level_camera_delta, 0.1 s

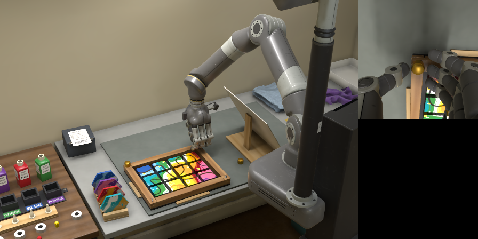R 62 1295 1934, 0 100 0, 45 0 -89, 31, tips 0 -28 176, 30 26 178, 0 26 178, -30 26 178. Base. Camera 1363, 0 52 85, 100 1 0

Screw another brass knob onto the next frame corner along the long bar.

R500500500500501500499t500501500i500499500m500499500r500500500 B500500500
